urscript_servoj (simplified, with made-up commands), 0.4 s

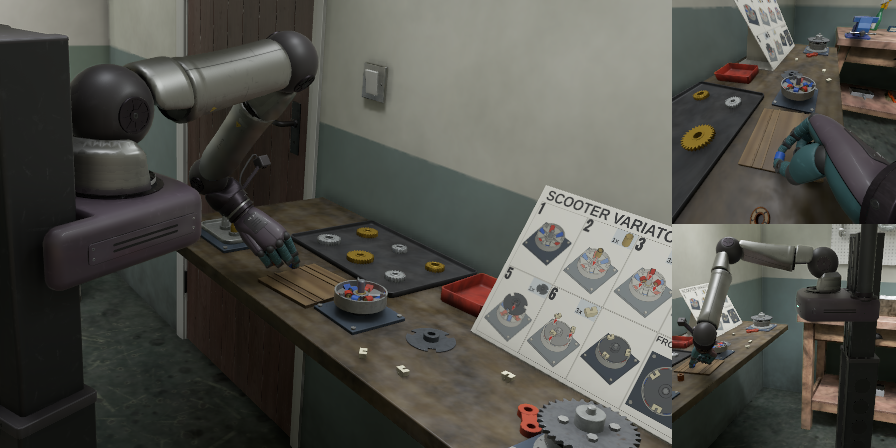R joints 4 83 42 88 78 -87 28, 553 56 36, 54 -19 -82, -34 -94 -1, 1, tips 15 35 124, 16 58 125, 6 44 70, -10 40 62, -21 40 55. Torso joints 848. Base. Camera -610 -820 624, 79 52 -33, 57 -82 7
servoj([0.0761, 1.4511, 0.7370, 1.5410, 1.3671, -1.5230, 0.4941])
rq_move(253)
set_thumb([0.015, 0.035, 0.124])
set_index([0.016, 0.058, 0.125])
set_middle([0.006, 0.044, 0.070])
set_ring([-0.010, 0.040, 0.062])
set_little([-0.021, 0.040, 0.055])
set_torso([0.848])
set_base([0.000, 0.000, 0.0000])

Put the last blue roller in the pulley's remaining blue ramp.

servoj([0.2315, 1.3008, 0.8595, 1.5959, 1.5543, -1.5915, 0.3314])
rq_move(255)
set_thumb([0.016, 0.047, 0.120])
set_index([0.018, 0.046, 0.122])
set_middle([0.006, 0.044, 0.065])
set_ring([-0.010, 0.041, 0.057])
set_little([-0.021, 0.041, 0.052])
